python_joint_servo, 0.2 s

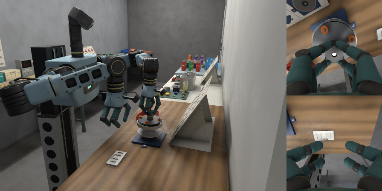R joints 113 88 -95 122 -80 104 -44, 362 -364 184, 0 0 -100, -19 -98 0, 37, tips 19 -26 111, 19 26 111, -19 26 111, -19 -26 110. L joints 100 -8 -93 66 -79 91 -53, 449 -111 146, 0 0 -100, -59 -81 0, 5, tips 20 10 129, 19 -11 129, -19 -10 129, -19 11 130. Torso joints 643. Base. Camera 569 -1043 517, -15 94 -30, 99 16 0
right.servo_j([1.971, 1.543, -1.663, 2.134, -1.396, 1.822, -0.765])
right.gripper.move(0.037)
right.move_thumb(0.019, -0.026, 0.111)
right.move_index(0.019, 0.026, 0.111)
right.move_middle(-0.019, 0.026, 0.111)
right.move_ring(-0.019, -0.026, 0.110)
left.servo_j([1.745, -0.133, -1.615, 1.145, -1.383, 1.583, -0.921])
left.gripper.move(0.005)
left.move_thumb(0.020, 0.010, 0.129)
left.move_index(0.019, -0.011, 0.129)
left.move_middle(-0.019, -0.010, 0.129)
left.move_ring(-0.019, 0.011, 0.130)
torso.move(0.643)
base.move(0.000, 0.000, 0.000)

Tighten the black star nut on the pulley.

right.gripper.move(0.036)
right.move_thumb(0.018, -0.026, 0.111)
right.move_index(0.019, 0.027, 0.111)
right.move_middle(-0.019, 0.027, 0.111)
right.move_ring(-0.019, -0.027, 0.110)
left.servo_j([1.733, -0.136, -1.597, 1.140, -1.403, 1.598, -1.375])
left.gripper.move(0.000)
left.move_thumb(0.018, 0.010, 0.129)
left.move_index(0.020, -0.008, 0.128)
left.move_middle(-0.018, -0.008, 0.128)
left.move_ring(-0.018, 0.008, 0.129)
